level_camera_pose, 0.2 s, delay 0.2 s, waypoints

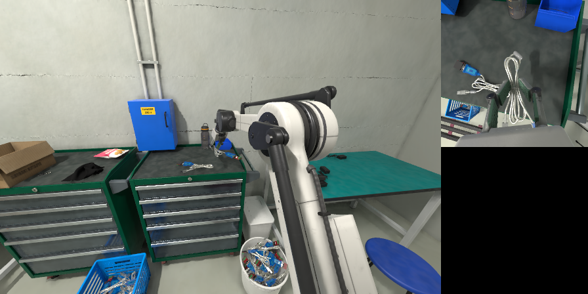R -34 367 863, -22 88 43, 89 0 46, 20. Base. Head -12 23. Camera 1359, 0 38 92, 100 0 0
R492592466478588543589500546020 B500500500 E500500

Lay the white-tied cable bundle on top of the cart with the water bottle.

R489594476478588543589500546000
